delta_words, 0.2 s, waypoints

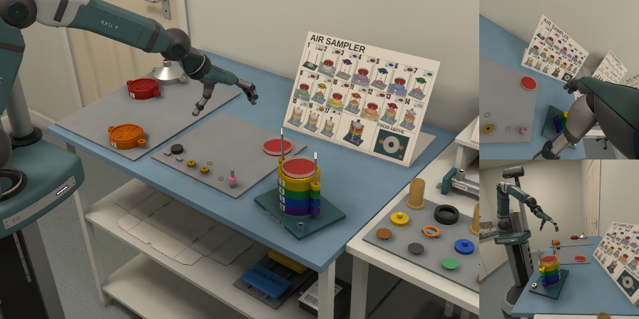R -86 836 1470, 0 100 0, 93 0 36, 96, tips 15 -29 113, 21 122 114, 4 123 115. Base. Camera 1085, -3 56 83, 100 6 0

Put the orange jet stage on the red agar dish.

R left 1 tipaway 0t499500500i500500500m500500500 B438500499
